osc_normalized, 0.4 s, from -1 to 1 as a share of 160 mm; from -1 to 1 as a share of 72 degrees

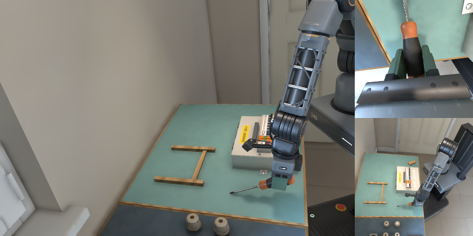R 425 168 72, 11 -6 -99, -50 -87 0, 32. Base. Camera 755 797 703, -10 -87 -49, -97 20 -16

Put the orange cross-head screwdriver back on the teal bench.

[-0.089, 0.047, -0.316, 0.044, 0.070, 0.001, -0.02, 0.000, 0.000, 0.000]
